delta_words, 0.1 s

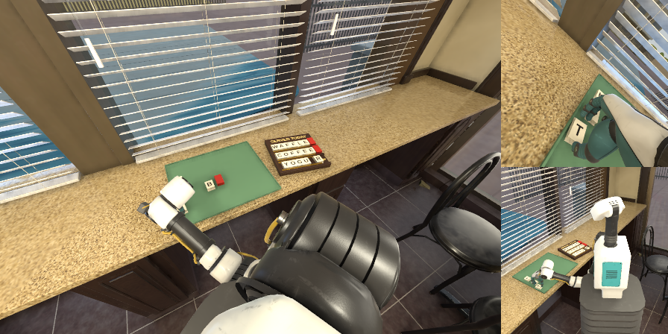R -273 638 411, 0 100 0, -54 0 84, 48, tips 15 15 124, 24 78 125, 6 79 126, -10 40 66, -22 39 60. Base. Head -56 46. Camera 677, 0 72 69, 100 0 0

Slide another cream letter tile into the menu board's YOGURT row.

R down 11 tipaway 0 open 1t500500500r500500500l500500500 B500500500 E501500
